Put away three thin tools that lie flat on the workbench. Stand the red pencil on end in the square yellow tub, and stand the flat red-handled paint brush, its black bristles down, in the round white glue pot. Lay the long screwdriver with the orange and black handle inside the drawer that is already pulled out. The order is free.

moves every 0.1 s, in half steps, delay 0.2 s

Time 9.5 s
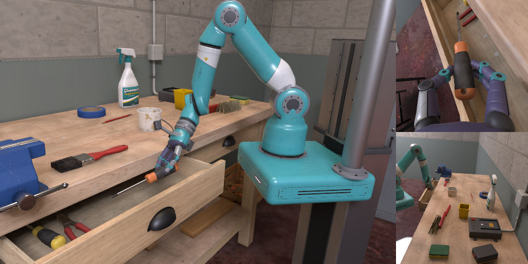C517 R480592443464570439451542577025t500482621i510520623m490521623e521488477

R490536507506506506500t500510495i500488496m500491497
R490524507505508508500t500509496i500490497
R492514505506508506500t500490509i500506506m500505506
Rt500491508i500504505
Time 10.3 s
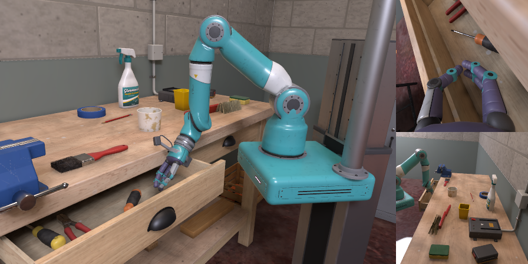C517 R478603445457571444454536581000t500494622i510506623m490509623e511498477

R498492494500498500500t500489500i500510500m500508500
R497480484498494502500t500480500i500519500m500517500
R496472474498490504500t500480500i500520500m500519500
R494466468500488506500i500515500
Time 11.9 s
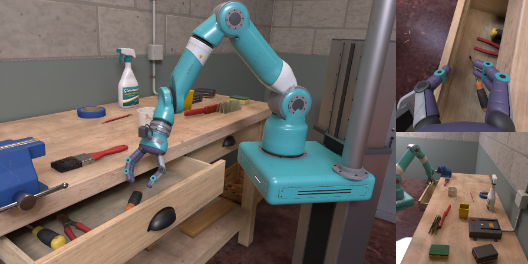C517 R468588423474580445405488528039t500473622i510526623m490526623e520490463

R475514478527460522500
R475518478525460520500
R475526480525462516500
R475536482525462514500
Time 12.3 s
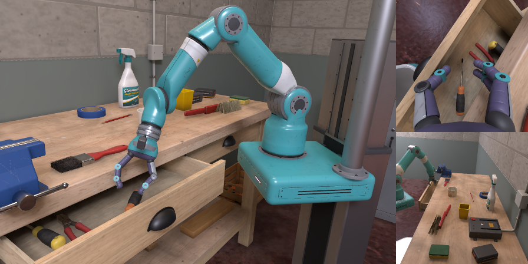C517 R462591418476586455405470494039t500473622i510526623m490526623e518493458

R475546484527466512500
R477552487527472510500
R483552489524484505500
R488546493518500501500
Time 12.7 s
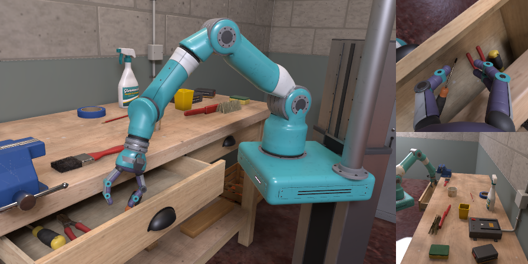C517 R457600415479592467414466462039t500473622i510526623m490526623e513501452

R492536498512514499500
R494526504506524496500
R496518506502528496500
R500514506502526494500
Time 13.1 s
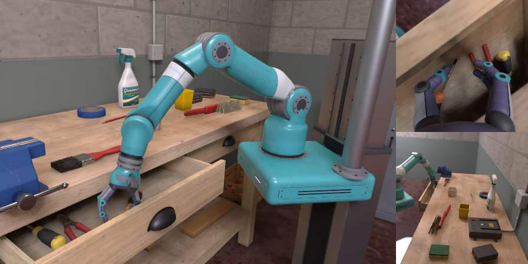C517 R454609414478595478413471461039t500473622i510526623m490526623e510509447

R500512506502524494500
R498510506500522496500
R500508506500520498500
R500506506502518498500
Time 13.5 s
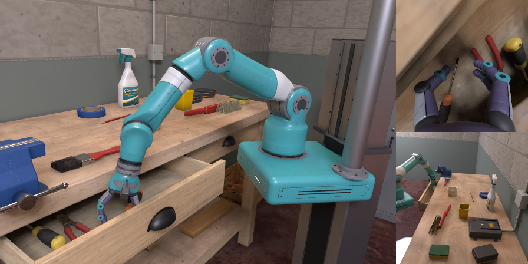C517 R454612415478596484406475478039t500473622i510526623m490526623e509512445

R500506506502516498500
R498506506502516498500
R500506506502514498500
R500506506502514496500
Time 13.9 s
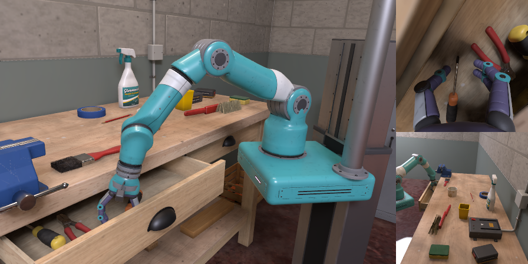C517 R453614416478597488403477490039t500473622i510526623m490526623e509513445

R500506506504514496500
R500504506504514498500
R502504504502510500500
hold
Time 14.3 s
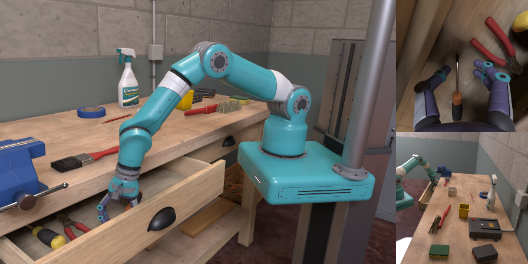C517 R453615418479597493402479501039t500473622i510526623m490526623e508515444

R500500500
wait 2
R500502502502502498500
R502504506506508496500
R502506508510514499500
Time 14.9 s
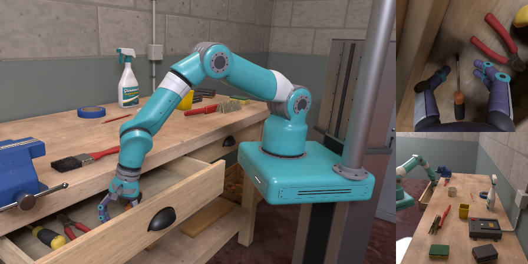C517 R453615418478597494402479503039t500473622i510526623m490526623e508515444

R501506510512516499500
R503506514514518497500
R505506518518518497500
R505504518522516499500
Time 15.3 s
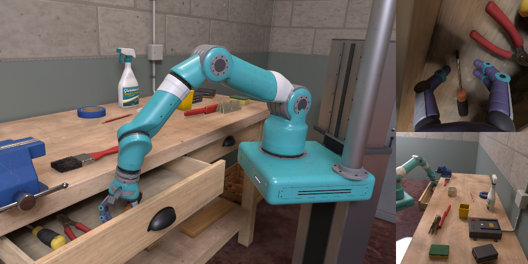C517 R454616420480598502403480511039t500473622i510526623m490526623e508517442

R503502516522514499500
R505500518524510499500
R505500520526508500500
R507500520526506500500
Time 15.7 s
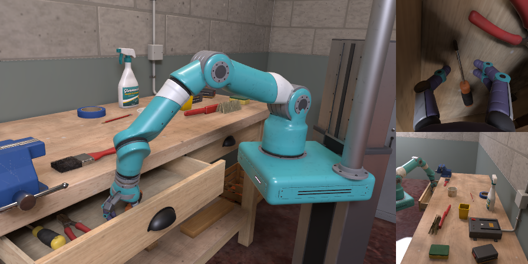C517 R455617424482597519404479520039t500473622i510526623m490526623e508521439

R507500520526502498500
R505502522524496495500
R505502524524492493500
R504504526522488493500
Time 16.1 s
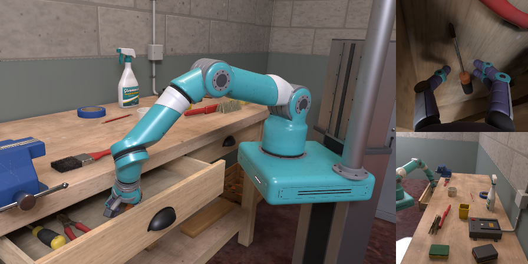C517 R456617429484591538405475519039t500473622i510526623m490526623e509525436

R502506526520486493500
R500508526519486491500
R499506524517484491500
R501504522512486493500
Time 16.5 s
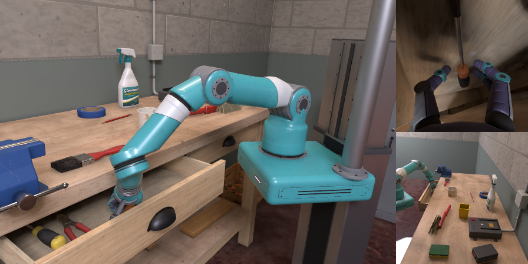C517 R457618435485584552403478507039t500473622i510526623m490526623e508530434

R501504520510488493500
R499504516508490495500
R499504512506492496500
R500502508504494496500
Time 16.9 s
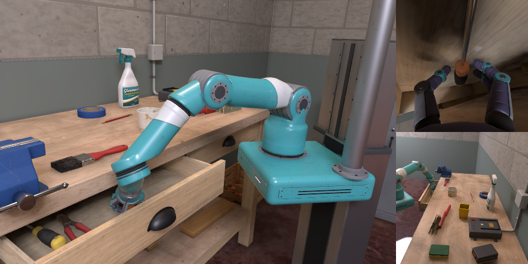C517 R457619440484580558401484495039t500473622i510526623m490526623e508532435

hold
hold
Rt500501500i500499500m500499500
Rt500505500i500495500m500495500
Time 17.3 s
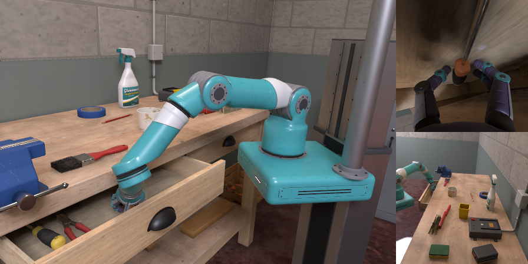C517 R456619442483578560401487490039t500473622i510526623m490526623e508532435

hold
Rt500505500i500495500m500495500
Rt500505500i500495500m500495500
Rt500505500i500495500m500495500
Rt500505500i500495500m500495500
Rt500505500i500495500m500495500
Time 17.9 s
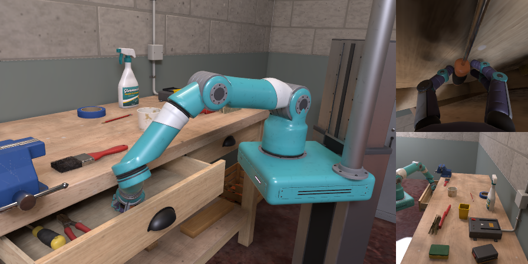C517 R456619442483578560401487490028t500479622i510521623m490521623e508532435

Rt500501500i500495500m500495500
Rt500501500i500499500m500499500
Rt500512495i500491497m500492497
Rt500523489i500484493m500485493
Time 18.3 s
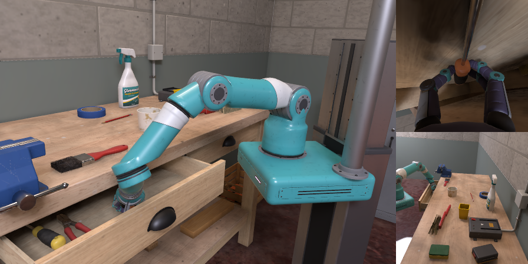C517 R456619442483578560401487490020t500482623i510517624m490516623e508532435

Rt500529484i500478490m500479490
R504498500500504500500
R510494503500510502500
R514492505500514502500m500479491
